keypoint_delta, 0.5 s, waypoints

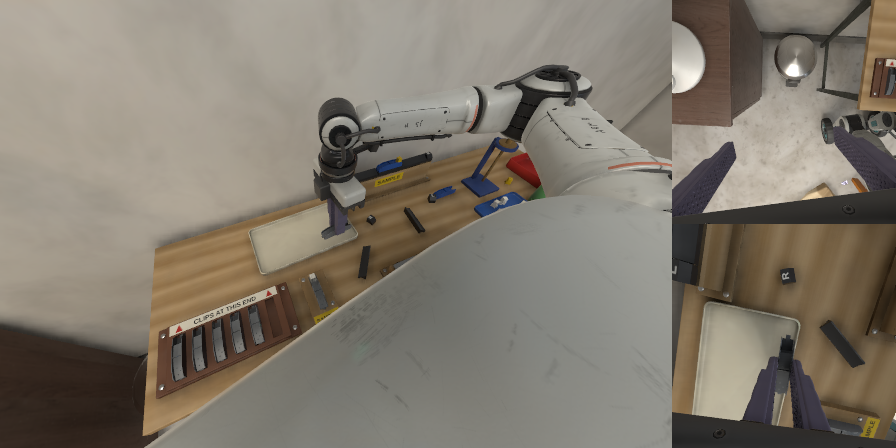R 3 439 336, 0 100 0, 49 0 -87, 17. L -549 186 -151, 0 100 0, 82 0 57, 128. Base. Head -35 52. Camera 1312, 0 79 61, 100 0 0

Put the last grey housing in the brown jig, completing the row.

R433495403500501473502501524 L500500500
